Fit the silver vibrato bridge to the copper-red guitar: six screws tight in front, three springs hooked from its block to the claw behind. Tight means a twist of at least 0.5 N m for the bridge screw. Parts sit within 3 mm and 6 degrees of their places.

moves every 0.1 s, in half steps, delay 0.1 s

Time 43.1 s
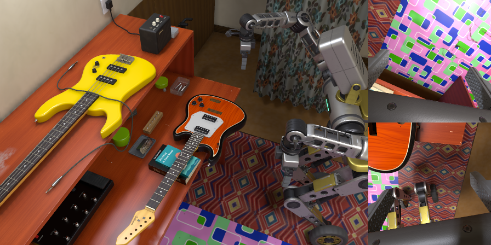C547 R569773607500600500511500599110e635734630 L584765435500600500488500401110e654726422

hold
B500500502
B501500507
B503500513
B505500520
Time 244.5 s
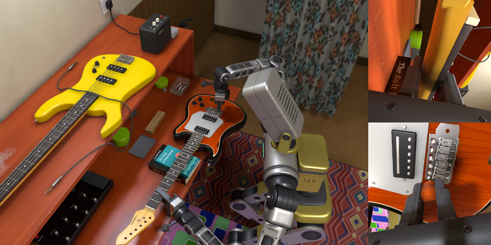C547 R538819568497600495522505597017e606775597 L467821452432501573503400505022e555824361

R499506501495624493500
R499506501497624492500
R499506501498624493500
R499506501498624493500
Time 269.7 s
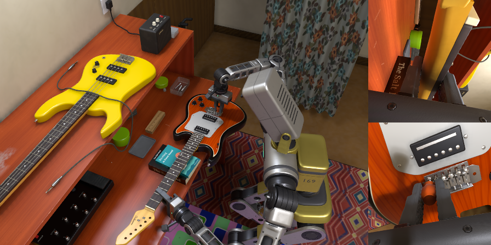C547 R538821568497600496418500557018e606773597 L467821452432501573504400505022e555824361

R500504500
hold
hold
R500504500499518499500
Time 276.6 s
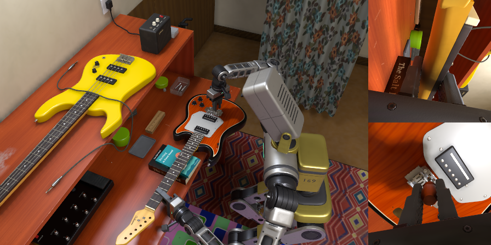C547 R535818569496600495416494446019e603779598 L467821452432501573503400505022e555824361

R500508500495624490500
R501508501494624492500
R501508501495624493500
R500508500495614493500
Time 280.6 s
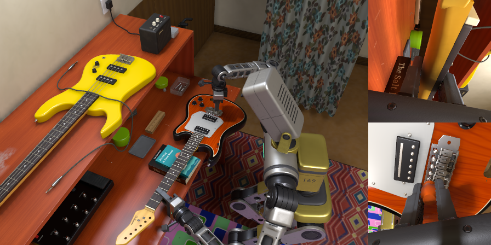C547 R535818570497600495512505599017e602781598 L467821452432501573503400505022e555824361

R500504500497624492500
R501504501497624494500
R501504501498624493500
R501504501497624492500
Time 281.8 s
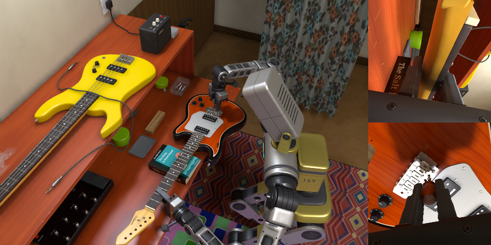C547 R535818569496600495533497406017e603779598 L467821452432501573503400505022e555824361

R501504501497624492500
R501504501497624492500
R501504501497624492500
R503504500497624492500
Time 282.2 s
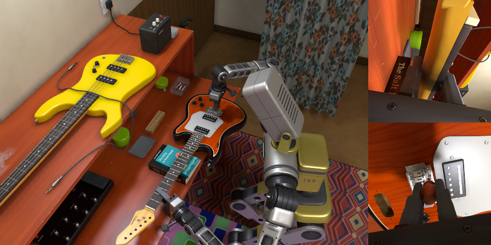C547 R535818569496600495448494415017e603779598 L467821452432501573503400505022e555824361

R503504500497624492500
R501504501497624492500
R500504500495624493500
R500504500495624493500
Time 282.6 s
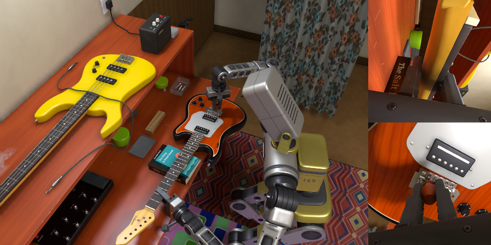C547 R535818569496600496401496488017e602780598 L467821452432501573503400505022e555824361

R500504500495624493500
R500504500495614493500
R500504500497574494500
hold
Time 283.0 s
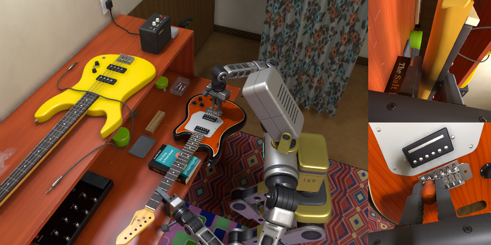C547 R535818569496600495421500561017e602780598 L467821452432501573503400505022e555824361

hold
hold
R503498500501454501500
R503494500503404503500
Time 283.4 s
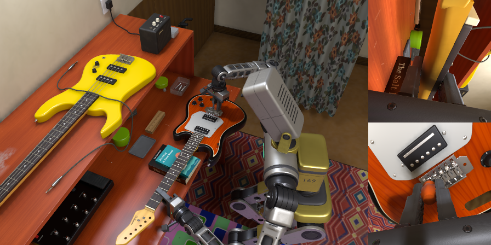C547 R535818569497600495435501576017e602780598 L467821452432501573503400505022e555824361

R500494500503384506500
R499498501503382506500
R500498500503382506500
R499500499503382506500
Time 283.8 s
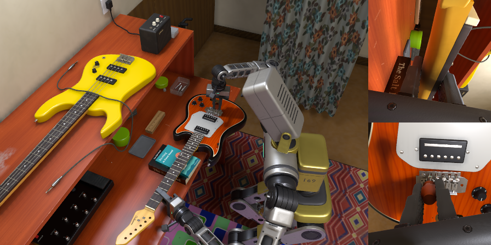C547 R536817570497600495402498518017e602781598 L467821452432501573503400505022e555824361

R500500500503382506500
R500500500503382506500
R500500500503380506500
R500500500502380507500
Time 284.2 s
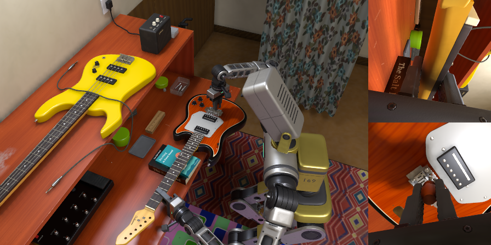C547 R536817570498600495432495427017e602781598 L467821452432501573503400505022e555824361

R500500500502382507500
R499500499503382506500
R499500499503382506500
R499500501503382506500
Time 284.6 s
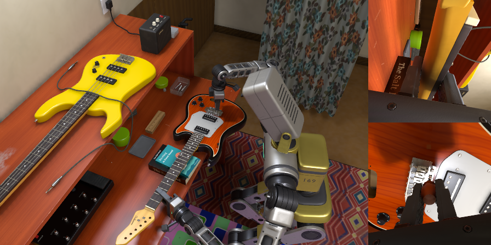C547 R536817570497600495504495400017e602781598 L467821452432501573503400505022e555824361

R499500501503380506500
R499500501503380506500
R500500500503382506500
R499500499503382506500
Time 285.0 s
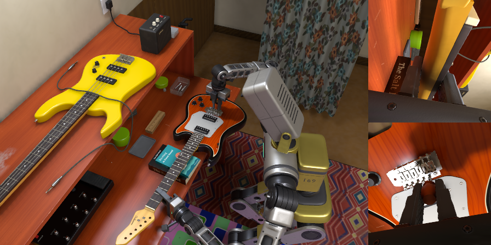C547 R535817570497600495587500450017e601781598 L467821452432501573503400505022e555824361

R499500499503382506500
R500500500503382506500
R500500500503380506500
R500500500503380506500
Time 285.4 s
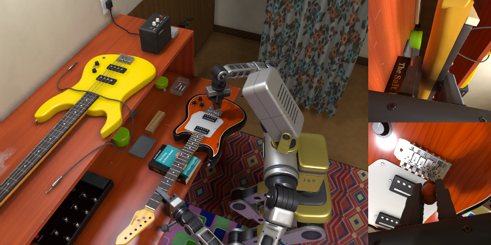C547 R535817570497600496597504525017e601782598 L467821452432501573503400505022e555824361

R500500500503382506500
R499500499503382506500
R499504499503382506500
R500506500502398504500
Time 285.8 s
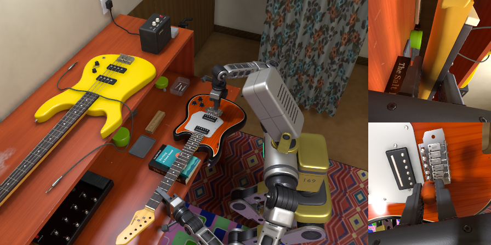C547 R535817570497600495530505595017e602781598 L467821452432501573503400505022e555824361

R500506500500480500500
R499506499500568497500
R499504499498610496500
R499504499497622494500
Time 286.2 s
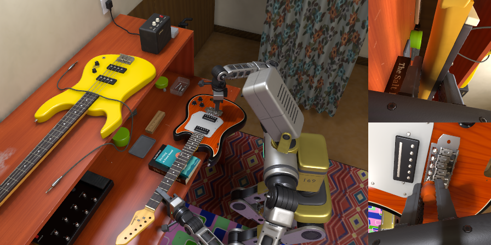C547 R536818570497600495512505599017e602781598 L467821452432501573503400505022e555824361

R499504501497624494500
R499504501498624493500
R499504501498624493500
R499504501498624493500
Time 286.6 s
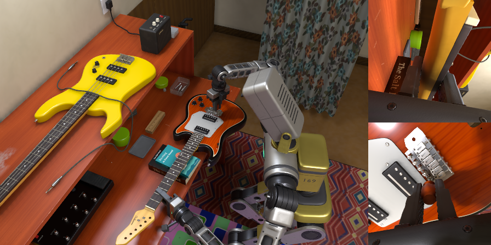C547 R536818569497600495585505553017e602780598 L467821452432501573503400505022e555824361

R499504501498624493500
R500504503498622493500
R500504503500622492500
R500504503500624492500
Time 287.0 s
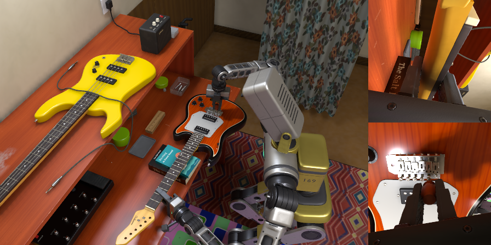C547 R535818569497600494598502478017e603779598 L467821452432502573503400505022e555824361

R502504504497624492500
R503504503497624492500
R503504503498624490500
R503504503498624490500
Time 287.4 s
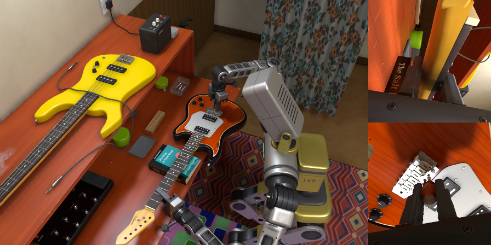C547 R535818569496600495534496406017e603779598 L467821452432502573503400505022e555824361

R503504503497624492500
R503504503495624490500
R504504501495624490500
R504504501495622490500
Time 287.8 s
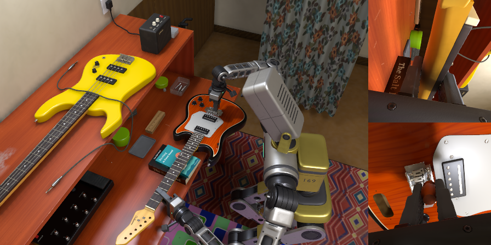C547 R535818569496600495447494415017e603779598 L467821452432501573503400505022e555824361

R503504500495622490500
R503504500494624492500
R503504500494624492500
R503504500494622492500
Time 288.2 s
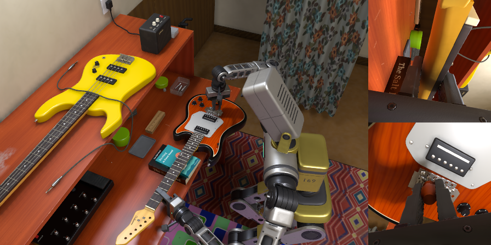C547 R535818570496600496401496489017e602780598 L467821452432501573503400505022e555824361

R501502499495622493500
R501502499495616493500
R501502499496574496500
hold
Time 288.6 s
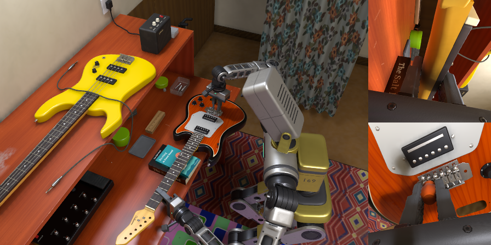C547 R535819570497600496427501569017e602780598 L467821452432501573503400505022e555824361

R501502499499506499500
hold
R501502499499494499500
R501498499501454501500
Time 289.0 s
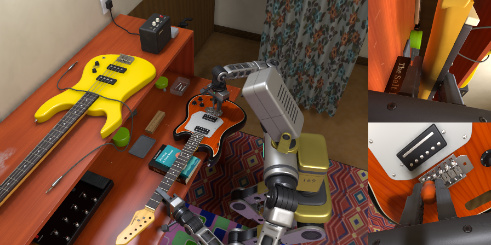C547 R535819570497600496436501577017e603779598 L467821452432501573504400505022e555824361

R501494499502406504500
R500494500503384506500
R499498501503382506500
R497500500503380506500
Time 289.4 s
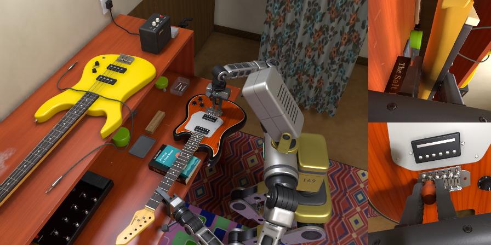C547 R536818570497600495408499540017e602780598 L467821452432501573503400505022e555824361

R499500499503380506500
R500500500503382506500
R500500500503382506500
R500500500503382506500
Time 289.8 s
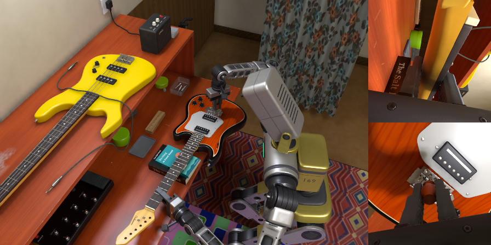C547 R535818570497600495412495453017e602781598 L467821452432501573503400505022e555824361

R499500499503382506500
R499500499503380506500
R499500499502380507500
R500500500502382507500
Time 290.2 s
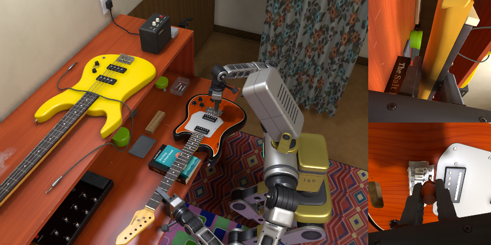C547 R535818570498600496493495400017e601782598 L467821452432501573503400505022e555824361

R500500500503382506500
R499500501503382506500
R497500500503382506500
R499500499503380506500
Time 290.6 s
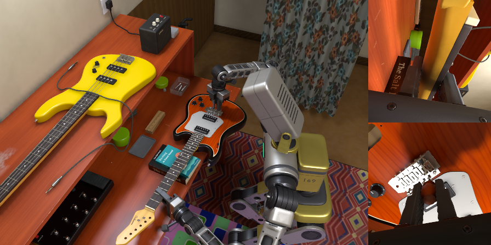C547 R535818570497600495573499432017e602781598 L467821452432501573503400505022e555824361

R500500500503380506500
R500500500503382506500
R501500499503382506500
R501502499503382506500
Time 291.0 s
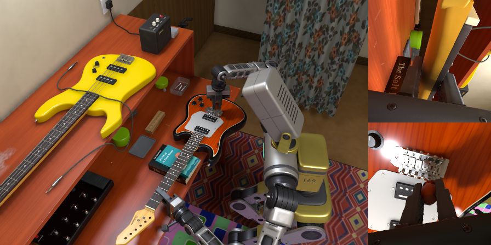C547 R535818570497600495600503504017e601782598 L467821452432501573503400505022e555824361

R500500500503382506500
R499500501503380506500
R499500501503380506500
R500504500503382506500
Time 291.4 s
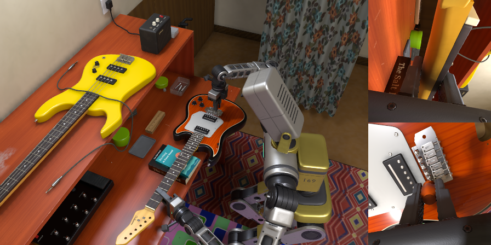C547 R535818570497600495550505586017e602781598 L467821452432501573503400505022e555824361

R500506500503398506500
R499506499501480501500
R499506499498570496500
R499504499497612494500
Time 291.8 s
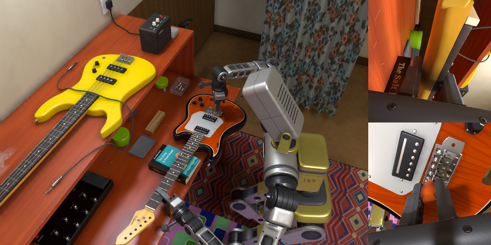C547 R536819570497600496494504600017e602780598 L467821452432501573503400505022e555824361

R499504499497622494500
R499504499497624494500
R499504499497624494500
R497504500497624494500
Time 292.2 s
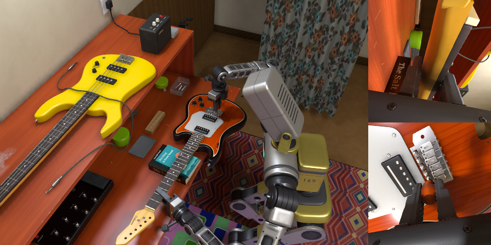C547 R536819569497600495570505571017e602780598 L467821452432501573503400505022e555824361

R499504501498624493500
R499504501498624493500
R499504501498624493500
R500506503498624493500
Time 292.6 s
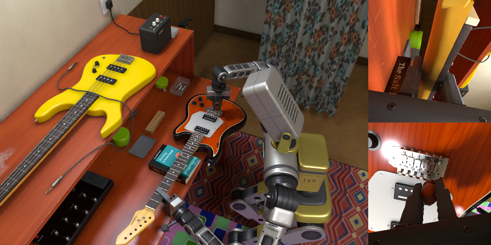C547 R535819569497600495599502490017e602780598 L467821452432502573503400505022e555824361

R500506503498626493500
R500506503498626493500
R500504503497624492500
R502504504497624492500
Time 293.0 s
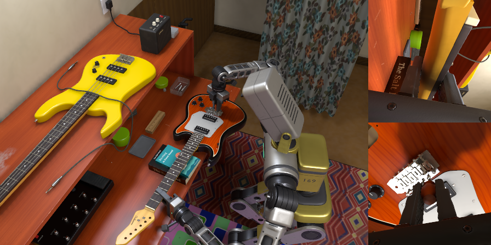C547 R535819569496600495554498416017e603779598 L467821452432501573503400505022e555824361

R502506504497624492500
R503506503497624492500
R503504503497624492500
R503504503495624490500
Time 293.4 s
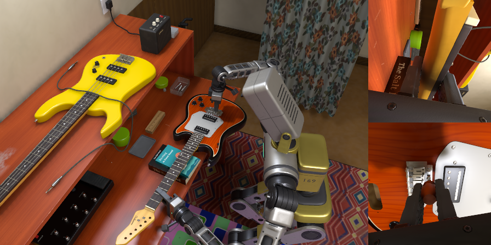C547 R535819569496600495479494402017e603779598 L467821452432501573503400505022e555824361

R504504501495624490500
R504504501495624490500
R503504500495624490500
R503504500495624490500
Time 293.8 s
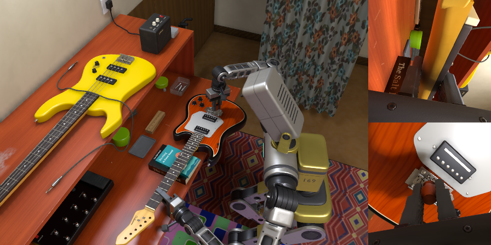C547 R535819570496600495406495466017e603779598 L467821452432501573503400505022e555824361

R504504498494624492500
R504504498495624493500
R503504497495616493500
R501504499497574494500
